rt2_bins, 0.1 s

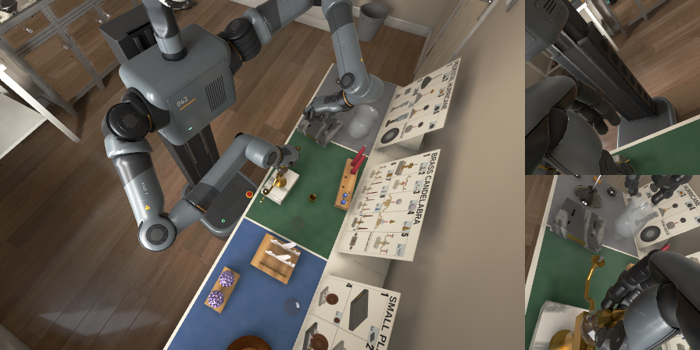R 379 101 197, -2 0 -100, 23 97 0, 19, tips 17 28 124, 25 63 125, 6 63 125, -13 40 62. L 377 302 269, -1 1 -100, 90 43 -1, 45, tips 17 -16 124, 26 -77 125, 6 -78 125, -13 -40 67. Base. Camera 626 -285 996, -30 33 -89, 74 67 0

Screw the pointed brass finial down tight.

0 128 128 128 128 127 88 243 128 128 128 128 128 128 128 128 128 128 128 127 128 128 128 128 128 128 133 128 128 128 128 128 128 128 128 128 128 128 128 128 128 128
